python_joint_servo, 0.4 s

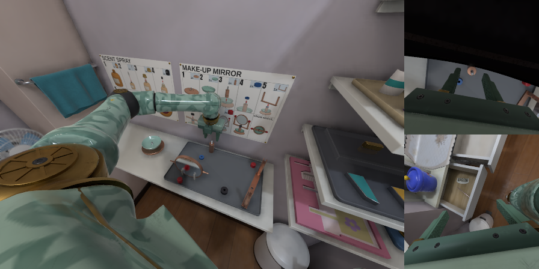R joints 109 21 -147 134 103 -88 86, 262 -271 953, -4 -54 -84, -75 57 -33, 110. L joints 80 59 -86 98 100 -93 87, 506 354 1011, 19 7 -98, 33 -94 0, 50. Torso joints 411. Base. Head 42 41. Camera 106 57 1457, 56 51 -65, 67 -74 0
right.servo_j([1.898, 0.375, -2.559, 2.336, 1.802, -1.538, 1.507])
right.gripper.move(0.110)
left.servo_j([1.404, 1.035, -1.495, 1.705, 1.743, -1.620, 1.526])
left.gripper.move(0.050)
torso.move(0.411)
base.move(0.000, 0.000, 0.000)
head.move(0.732, 0.713)

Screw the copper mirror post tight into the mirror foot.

left.servo_j([1.369, 1.029, -1.494, 1.698, 1.690, -1.569, 1.506])
head.move(0.732, 0.710)
